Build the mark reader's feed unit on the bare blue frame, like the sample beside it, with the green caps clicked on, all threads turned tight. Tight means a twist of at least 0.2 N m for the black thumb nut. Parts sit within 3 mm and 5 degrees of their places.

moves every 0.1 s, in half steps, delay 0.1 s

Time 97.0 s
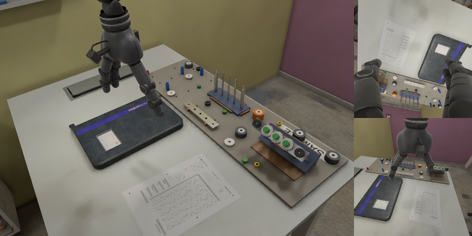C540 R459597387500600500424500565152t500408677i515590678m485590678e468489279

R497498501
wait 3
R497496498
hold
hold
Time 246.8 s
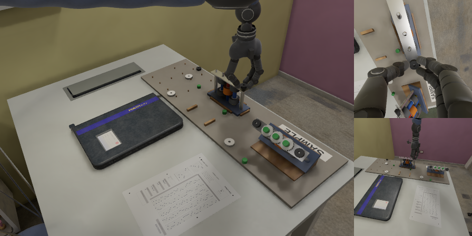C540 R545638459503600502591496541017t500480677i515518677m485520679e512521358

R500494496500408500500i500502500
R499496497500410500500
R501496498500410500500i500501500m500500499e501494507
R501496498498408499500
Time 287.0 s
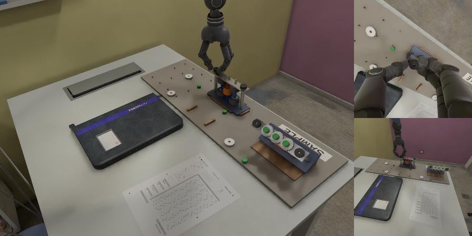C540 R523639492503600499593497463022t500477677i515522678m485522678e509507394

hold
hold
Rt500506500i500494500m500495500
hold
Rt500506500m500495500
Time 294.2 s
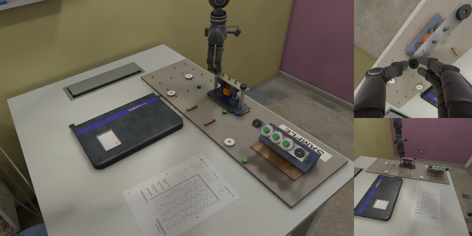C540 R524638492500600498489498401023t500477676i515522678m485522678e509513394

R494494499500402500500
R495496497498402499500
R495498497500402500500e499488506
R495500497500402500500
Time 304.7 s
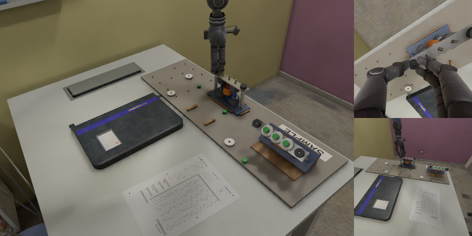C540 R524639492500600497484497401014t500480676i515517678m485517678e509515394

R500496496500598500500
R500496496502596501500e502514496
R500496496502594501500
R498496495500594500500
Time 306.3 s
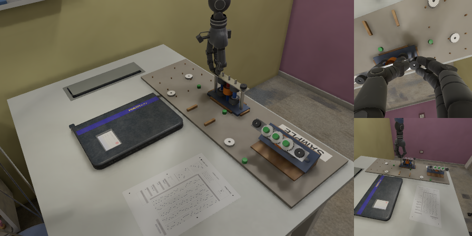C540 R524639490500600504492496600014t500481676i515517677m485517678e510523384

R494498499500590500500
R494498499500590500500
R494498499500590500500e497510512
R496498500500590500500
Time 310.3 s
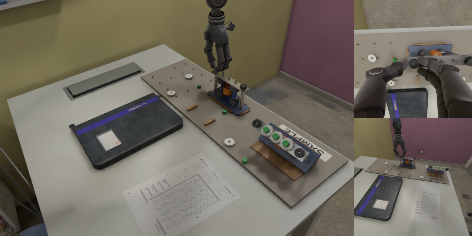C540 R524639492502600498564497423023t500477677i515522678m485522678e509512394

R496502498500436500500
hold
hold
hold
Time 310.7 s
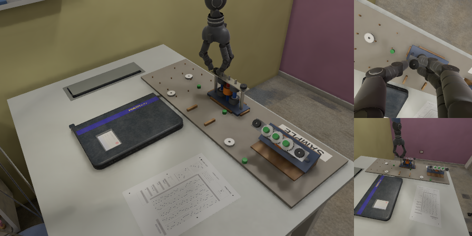C540 R523639492502600498583497444022t500477677i515522678m485521678e509510394

Rt500505500i500495500m500495500
hold
Rt500506500i500495500
Rt500502499i500499500m500499500
Rt500505498i500497499m500497499
Rt500508497i500494498m500494498
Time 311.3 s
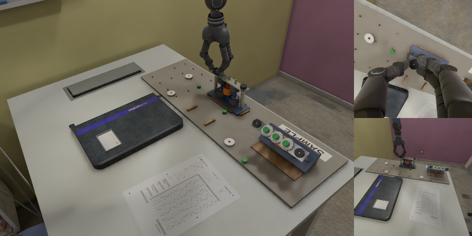C540 R524639492502600498583497444016t500480677i515518678m485519678e509510394

Rt500511496i500492497m500492497
hold
R496496498501514498500t500511496m500492497
R498496499501552498500
R500496500500582500500
R501496498500594500500
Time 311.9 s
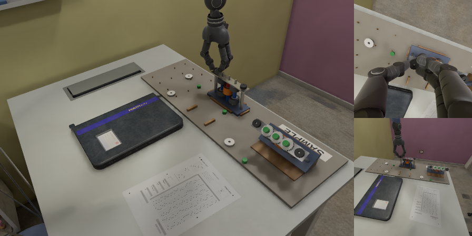C540 R524639492502600498565497424014t500481677i515517678m485517678e509512394

R501496498500596500500
R501496498500596500500
R499498497500594500500e497510507
R499496497500594500500
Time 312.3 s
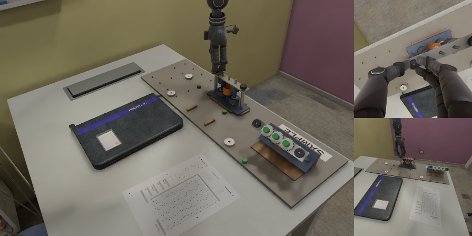C540 R524639492500600497498497400014t500481677i515517678m485517678e509515394

R500496496501596498500
R500496496501596498500
R500496496502594501500
R500496496502596501500e502512496
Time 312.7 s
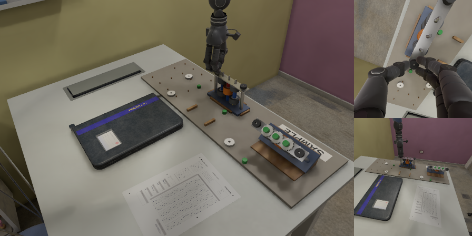C540 R525639492498600498431498427013t500481677i515517678m485517677e509518392

R498498495500596500500
R497496496500594500500
R497498496500594500500
R496496494500594500500e501510498
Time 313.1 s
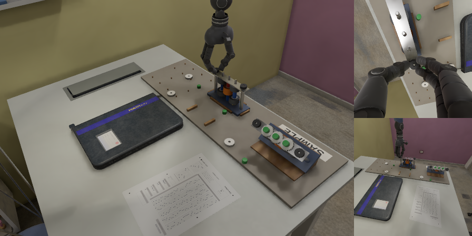C540 R525639491497600500400497492013t500481677i515517678m485517677e510520389

R496496494500594500500
R495498496502592501500
R495498496502592501500
R495498496500592500500
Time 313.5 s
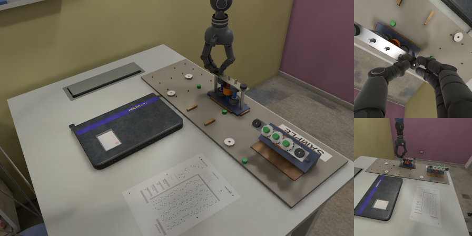C540 R525639491498600503420497560013t500482676i515517678m485517678e510522386

R495498497500590500500e499508502
R495498497500590500500
R494498499500590500500
R494498499500592500500
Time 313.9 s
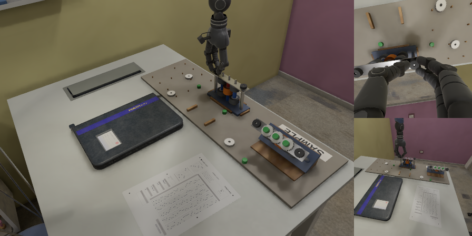C540 R524639490500600503477497597013t500482676i515517678m485517678e510524385

R494498499502590501500e499506502
R494498499502592501500
R494498499500592500500
R496498500500592500500
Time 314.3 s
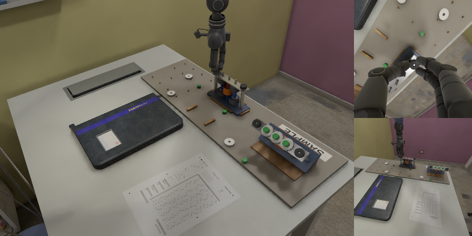C540 R524639491502600503546496589013t500482676i515517677m485518678e510525385

R496498500500590500500
R496498500500582500500
R496498498500550500500e498506510
hold
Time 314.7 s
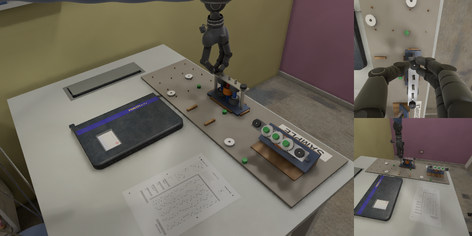C540 R523640491503600502589497545012t500482676i515515677m485519678e510527386

Ri500496499m500490497
hold
Rt500506498i500497499m500493498
R499496497t500502500i500499500m500498500
R499494497t500499500i500501500m500501500
R499486497t500498500i500503500m500502500
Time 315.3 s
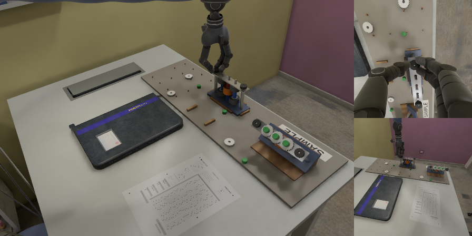C540 R523639491503600502590497543014t500481677i515515677m485520678e510527386

R497478496t500497500i500503500m500503500
R497468496
R496464498t500498500i500502500m500500499
R498476499i500502501m500499500
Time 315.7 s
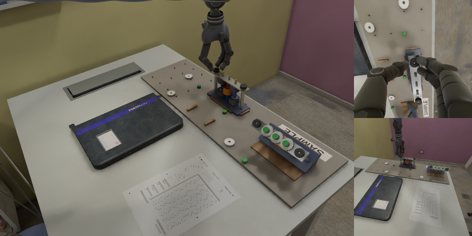C540 R524635491503600502590496543019t500479677i515518677m485522678e510525384

Rt500499500i500502501
Ri500502500
hold
R496496498t500498500i500502500m500501500
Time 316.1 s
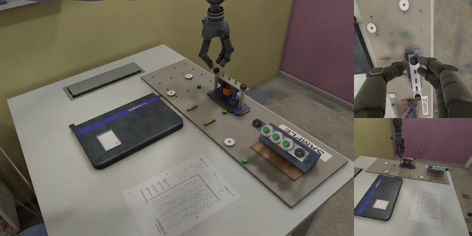C540 R524633491503600502590497543021t500478677i515520678m485521678e510525385

Rt500488504i500512504m500512503
Rt500469506i500533506m500531505
Rt500449504i500556503m500553503
Rt500442496i500557497m500553498
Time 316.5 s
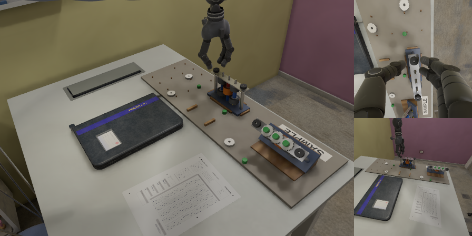C540 R524633491503600502590497543058t500459682i515540683m485539683e510525385

Rt500461494i500540494m500538495
Rt500480495i500520495m500523495
Rt500490497m500511497
Ri500503499
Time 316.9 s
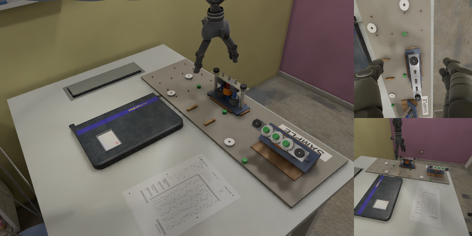C540 R524633491503600502590497543152t500411678i515589679m485587679e510525385

R496496498500498500500t500502500i500498500m500498500
R498496499500476500500t500513500i500489500m500489500
R498496499500448500500i500489500m500489500
R498494499500436500500t500510499i500490499m500490499e500496504
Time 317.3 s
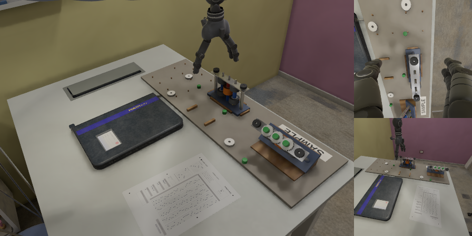C540 R524633491503600502584497555145t500416678i515583679m485583679e510525384

R498494499500436500500t500508499i500490499m500490499
R498496499500436500500i500490500m500490500
R499496497500434500500t500506500i500489500m500489500
R498496499500434500500t500506500i500488500m500488500e499494506
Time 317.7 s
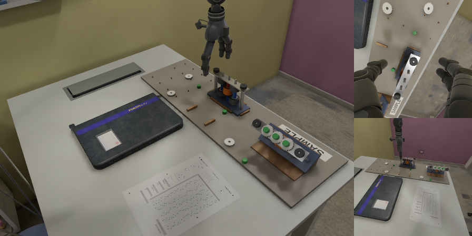C540 R524633491501600503546497589123t500426677i515571678m485571678e510524384

R498496499500436500500t500507500i500489500m500489500
R498498499500436500500t500508500i500489500m500489500
R498498499500434500500t500508500i500488500m500488500
R498498499500434500500t500508500i500488500m500488500
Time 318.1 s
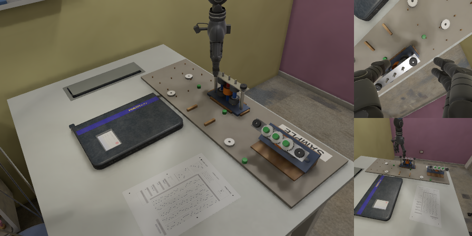C540 R524633491500600503498497600101t500434677i515558678m485557678e510523384

R498498499500436500500t500509500i500488496m500488496
R498498499501436498500t500509500i500488490m500488490e499494511
R498498499501434498500t500509500i500487484m500488484
R499498497500436500500t500509500i500488486m500489486
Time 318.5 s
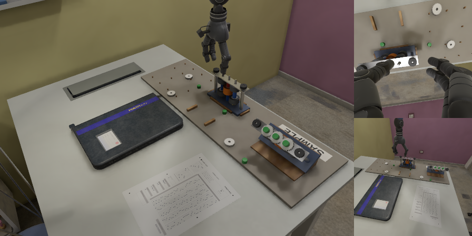C540 R524634491499600503449497586075t500444677i515542672m485541672e510521385

R499500497500436500500t500512493i500489491m500489491
R498500499498434499500t500512488i500490496m500489496
R498500499498434499500t500512485i500491499m500490499
R497500501501436498500t500512487m500494499e499494517
